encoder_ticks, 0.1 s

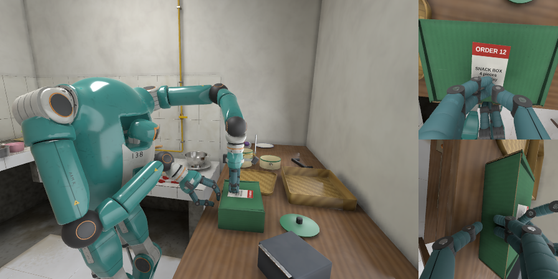R joints 29 14 -54 120 -13 -83 45, 408 39 47, 72 26 -65, 61 22 76, 19, tips 0 -19 145, 12 17 146, -12 17 147. L joints 101 39 -96 90 -83 68 -13, 478 59 88, 0 0 -100, 14 -99 0, 0, tips 0 2 143, 12 -1 145, -12 -2 145. Torso joints 472. Base. Camera 596 -640 436, -28 93 -22, 96 29 0
2381,2207,1436,3412,1903,1107,2564,19,0,-19,145,12,17,146,-12,17,147,3199,2494,953,3068,1102,2825,1902,0,0,2,143,12,-1,145,-12,-2,145,472,0,0,2048

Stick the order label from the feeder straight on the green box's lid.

2382,2206,1437,3411,1904,1108,2564,19,0,-19,146,12,17,146,-12,20,147,3198,2494,952,3074,1101,2824,1908,0,0,-12,135,12,9,140,-12,9,139,472,0,0,2048
